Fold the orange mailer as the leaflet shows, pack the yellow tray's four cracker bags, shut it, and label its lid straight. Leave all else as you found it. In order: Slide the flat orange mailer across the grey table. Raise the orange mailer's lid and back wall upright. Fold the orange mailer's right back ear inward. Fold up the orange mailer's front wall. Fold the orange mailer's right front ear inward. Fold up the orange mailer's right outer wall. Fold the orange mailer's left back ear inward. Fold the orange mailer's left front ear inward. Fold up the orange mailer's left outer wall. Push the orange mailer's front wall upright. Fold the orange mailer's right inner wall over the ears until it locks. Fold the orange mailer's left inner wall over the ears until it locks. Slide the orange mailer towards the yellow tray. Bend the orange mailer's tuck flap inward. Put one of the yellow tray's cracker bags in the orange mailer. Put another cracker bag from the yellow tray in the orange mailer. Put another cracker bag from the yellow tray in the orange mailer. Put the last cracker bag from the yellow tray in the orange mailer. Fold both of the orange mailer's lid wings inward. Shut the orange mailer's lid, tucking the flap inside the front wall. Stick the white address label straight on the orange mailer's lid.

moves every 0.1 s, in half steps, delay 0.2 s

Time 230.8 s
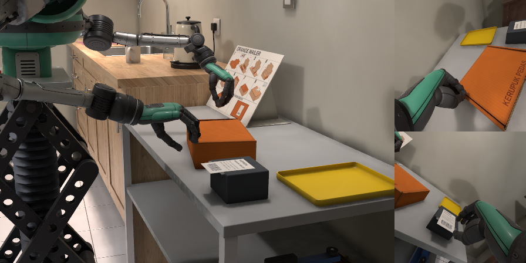C515 R493582526551585517581447525023t515528625i521565626m504566625r487566622l473567610e394525454 L521587651491598481409500541000t514456623i522450625m504451624r487449622l473447610e422530667

Lt501499499
hold
hold
L497498501i500502500
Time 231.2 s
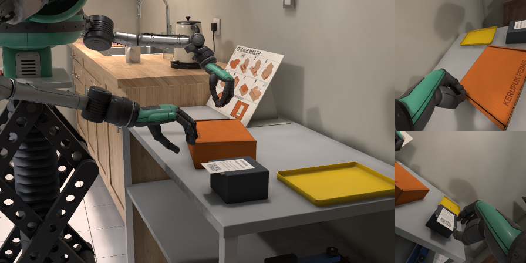C515 R493583525551584516581446525023t515528625i521565626m504566625r487566622l473567610e392525455 L521587651491598481409500541000t515459624i521449625m505450625r487449622l473447610e422530667

L498498499
hold
hold
R500502500499500497500
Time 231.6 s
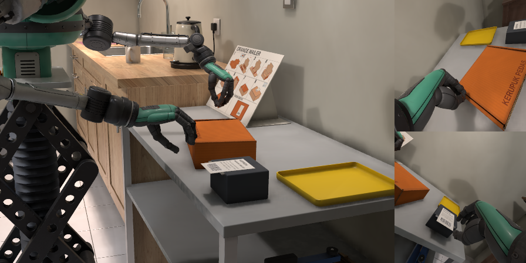C515 R493583525551584516581446525023t515528625i521565626m504566625r487566622l473567610e392525455 L521586651491598481409500541000t515459623i522449626m505451625r487449622l473447610e421530667

R507518504501502489500e475528536
R513538510505502482500e464550563
R516550516507500479500e500550541
R522550517509500475500e549542503
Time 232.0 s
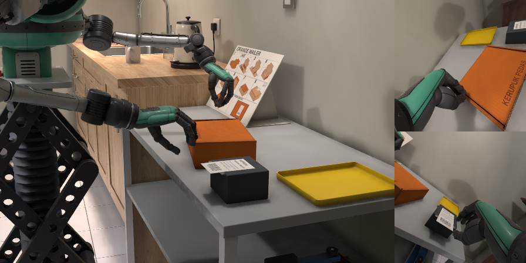C515 R494584525554583516579444524023t515528625i521565626m504566625r487566622l473567610e390527458 L521586650491598481409500541000t515459623i522449626m505451625r487449622l473447610e421530667

R537544516509500473500 Lt501497500i499503499
R547542515508498474500
R547530515505498482500
R540512514502500492500
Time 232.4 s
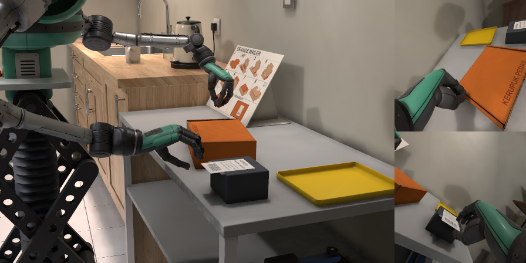C515 R499595529568570520567429520023t515528625i521565626m504566625r487566622l473567610e397538463 L521586651491598481409500541000t515459623i521449626m505451625r487449622l473447610e421530667

R526502510501500498500
R511500504
hold
Li500502499
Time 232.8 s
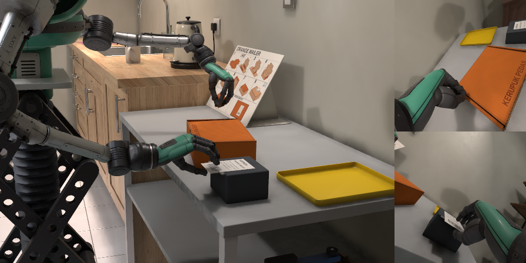C515 R508598532574564522561423519023t515528625i521565626m504566625r487566622l473567610e406544465 L521586651491598481409500541000t515459624i521449626m505451625r487449622l473447610e421530667

Rt500504500i500496500m500497500r500497500l500496500
Rt500506500i500494500m500495500r500495500l500494500
Rt500506500i500494500m500495500r500495500l500494500 Lt500497499
Rt500506500i500494500m500495500r500495500l500494500
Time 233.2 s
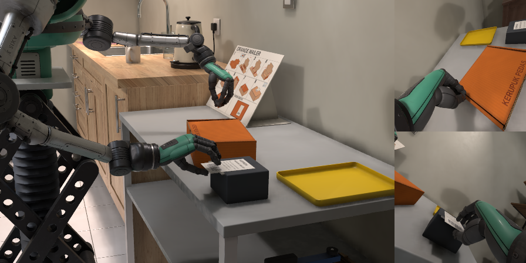C515 R509599532574564522561423519021t515529625i521565626m504565625r487565622l473567610e407544465 L521586650491598481409500541000t515459624i521449626m505451625r487449622l473447610e421530667

Rt500506500i500494500m500495500r500495500l500494500
Rt500506500i500494500m500495500r500495500l500494499
Rt500506500i500493500m500494500r500495500l500494499
Rt500505499i500498499m500494499r500495500
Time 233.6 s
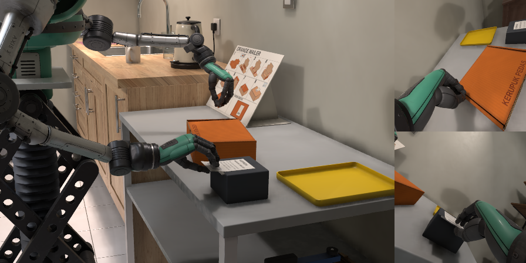C515 R509599532574564522561423519007t515537625i521557626m504559626r487559622l472559610e407544465 L521586651491598481409500541000t514459624i521449626m505450625r487449622l473447610e421530667

Ri500496498m500499499r500493500l500496500
Rt501511496i500493497m501499498r500494500l500497500
Rt501515494i499490497m501497498r500498499
Rt502517494i499490497r501496498
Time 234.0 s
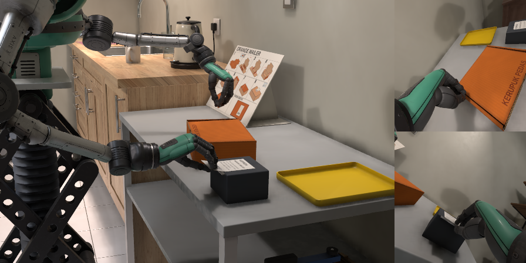C515 R509598532574564522561423519001t515539625i521555626m504555626r487552622l472552609e406544465 L521586650491598481409500541000t514459624i521449626m505450625r487449622l473447610e421530667

Li500503499
Ri499490496r501496498
R500500500 Lt501497499
R502482501498500508500 Li499503499
